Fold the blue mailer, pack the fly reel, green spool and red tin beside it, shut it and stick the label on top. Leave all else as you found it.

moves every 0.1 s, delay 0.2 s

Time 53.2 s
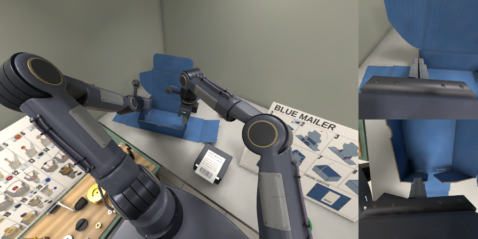C553 R504647360491599490528512595000e550579299 L457649398520563575596501473002e423551310 E533552

L498505493513499496500
L498504495510500497500
L499504497506500498500
hold
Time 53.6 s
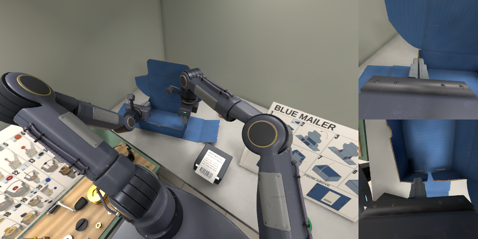C552 R504647360491599490528512595000e551579300 L456650394524539589597500474002e411562310 E533552

hold
R500497499500502500500
R501490499499505500500
R504484499499512501500
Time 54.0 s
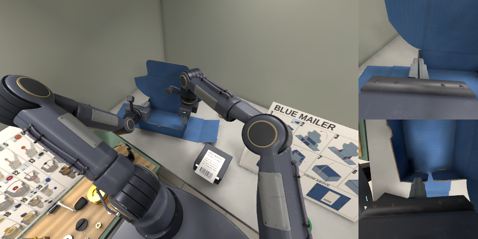C552 R503647360491599490527512595000e550580300 L455650393524537590596500474002e410563310 E533552

R508484498499521501500e512491496
R511489498498529502500
R511494498497533502500
R513497499497536502500
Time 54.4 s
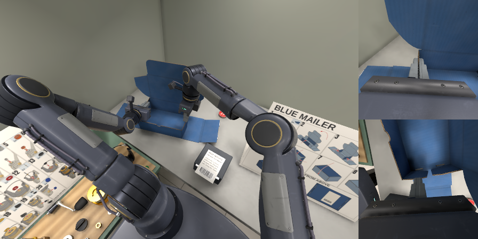C552 R505642360489599490544514589000e553577298 L455649393524537590596500474002e410563310 E533552

R513497498498537502500
R514497498498536502500
R513497499497536503500
R513497499497536503500
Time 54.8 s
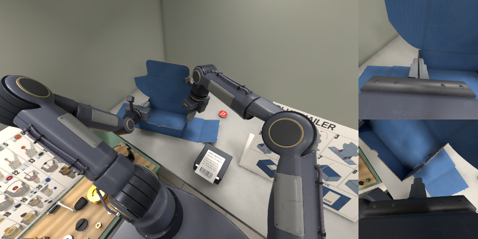C552 R510641359482598494581518556000e560572295 L455649393524537590596500474002e410563310 E533552

R514497499497535502500
R518498498498533501500
R524501498498529500500
R536504496498521499500e518492490
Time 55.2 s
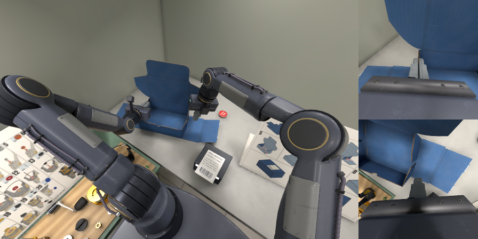C552 R516640359477597501597523507000e565566291 L455649393524537590596500474002e410563310 E533552

R548508494498512497500e523496490
R557513493498506495500e525499491
R557518492499502495500
R545527493499500496500
